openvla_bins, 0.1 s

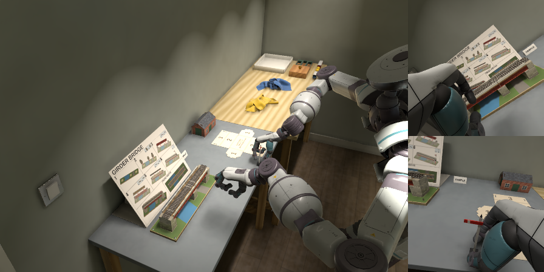R 300 121 1707, -23 94 24, -80 -32 51, 10, tips 22 36 153, 24 80 155, 9 54 93. L 89 231 1312, -32 75 58, 86 49 -16, 8, tips 24 -38 133, 26 -78 135, 9 -55 92. Camera 1939, -2 -84 -55

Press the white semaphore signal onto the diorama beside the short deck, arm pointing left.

128 129 128 128 128 128 21 128 128 128 128 128 128 128 128 128 128 128 128 128 128 128 18 128 128 128 128 128 128 128 128 128
